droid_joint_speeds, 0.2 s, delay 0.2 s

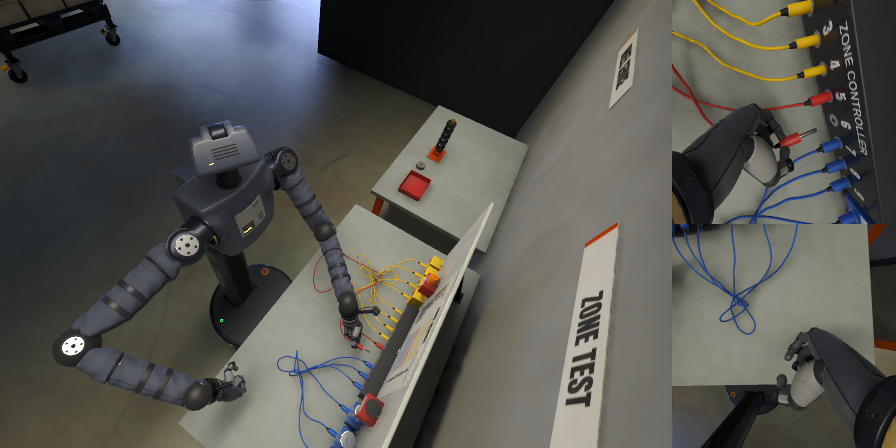R joints 58 93 -83 109 105 -55 47, 356 -373 141, -38 67 -64, 68 -27 -68, 13, tips 17 27 106, 17 67 108, 6 43 74, -10 40 66, -21 39 60. L joints 43 0 -49 63 22 -69 154, 648 -61 54, 48 -70 -54, -2 -62 78, 3, tips 17 -33 106, 18 -58 108, 6 -45 63, -10 -43 56, -22 -42 51. Torso joints 813. Base. Camera 623 -424 1311, -23 53 -82, 84 54 11

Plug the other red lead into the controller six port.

[0.00, -0.01, 0.00, 0.00, 0.00, -0.01, 0.00, 0.86, 0.000, 0.000, 0.000, 0.000, 0.000, 0.000, 0.000, 0.000, 0.000, 0.000, 0.000, 0.000, 0.000, 0.000, 0.000, 0.13, 0.04, -0.20, -0.12, 0.18, 0.10, 0.07, 1.00, 0.000, 0.000, 0.000, 0.000, 0.000, 0.000, 0.000, 0.000, 0.000, 0.000, 0.000, 0.000, 0.000, 0.000, 0.000, 0.000, 0.000, 0.000, 0.00]
